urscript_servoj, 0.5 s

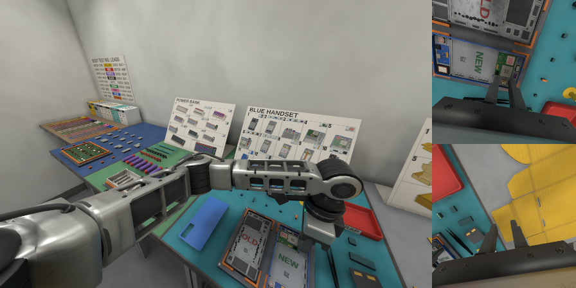R joints 111 60 -112 105 -81 83 -126, 431 -289 84, 0 0 -100, -18 -98 0, 29. L joints 74 5 -77 86 72 -101 167, 419 -42 29, 0 1 -100, 100 -1 0, 21. Torso joints 318. Base. Camera 119 46 421, 77 45 -46, 50 -87 0
servoj([1.9326, 1.0392, -1.9628, 1.8359, -1.4158, 1.4539, -2.2066]) # right
rq_move(188) # right
servoj([1.2843, 0.0902, -1.3366, 1.5004, 1.2637, -1.7546, 2.9107]) # left
rq_move(207) # left
set_torso([0.318])
set_base([0.000, 0.000, 0.0000])

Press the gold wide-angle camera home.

servoj([1.2797, 0.0990, -1.3306, 1.5531, 1.2689, -1.7726, 2.9507]) # left
set_base([0.000, 0.000, 0.0001])
